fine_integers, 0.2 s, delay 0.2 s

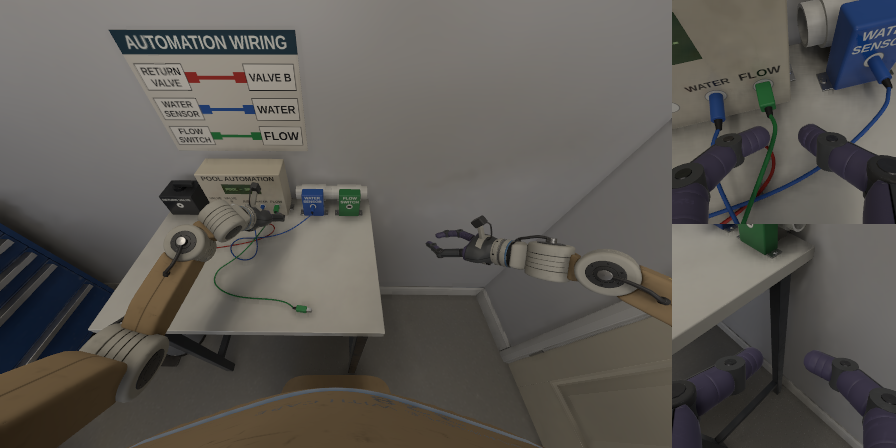R 471 -280 92, 63 53 -56, 65 -76 0, 28, tips 0 -23 146, 0 22 147. L 572 196 92, 73 -15 -67, -22 -98 -2, 19, tips 0 18 145, 0 -18 146. Base. Head 0 49. Camera 94 -2 591, 66 0 -75, 0 -100 0
47144,-27987,9157,-23677,-8728,-12600,2800,0,-2280,14611,0,2180,14651,57165,19616,9218,27904,-3255,12435,1921,0,1815,14534,0,-1766,14610,0,0,0,4,8492

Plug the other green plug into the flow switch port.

47168,-28002,9202,-23682,-8729,-12604,2808,0,-2335,14603,0,2183,14647,53797,19012,9373,26564,-7135,10909,1913,0,1856,14631,0,-1790,14608,-10,1,2,-3,8492
